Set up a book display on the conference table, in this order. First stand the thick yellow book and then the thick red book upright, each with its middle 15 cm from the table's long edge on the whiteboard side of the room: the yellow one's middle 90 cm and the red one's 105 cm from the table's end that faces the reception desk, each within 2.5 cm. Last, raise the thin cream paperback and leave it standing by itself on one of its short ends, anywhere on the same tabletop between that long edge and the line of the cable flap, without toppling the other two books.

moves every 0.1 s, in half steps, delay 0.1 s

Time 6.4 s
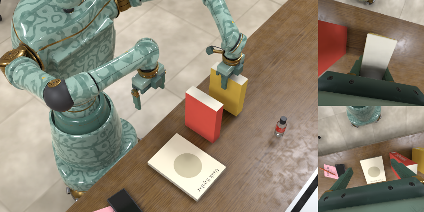C552 R483785482500600500565500576110e421733442 L555810517500600500566500575042e527744583

L508494514
L518494530
L534494550e500500535
L547492571e500500544
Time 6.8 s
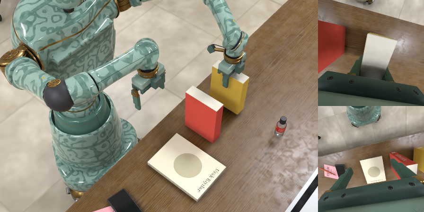C552 R482785482500600500565500576110e421733442 L558810521500600500566500575042e528745588

L554492581
L556494582500500500500
L546508566
L533518546
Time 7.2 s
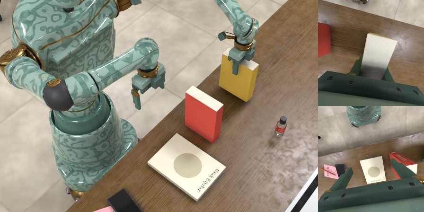C552 R483785482500600500565500576110e421732442 L570810539500600499566501575042e528747597

L515520524
L504514507
L499506501
L497502500500500500533
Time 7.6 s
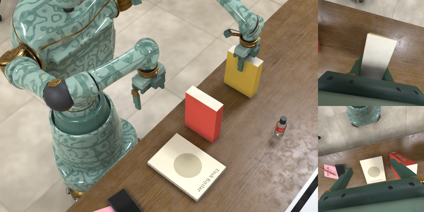C552 R483785482500600500565500576110e421732442 L574815543500600500566500575042e528750598

hold
hold
hold
hold
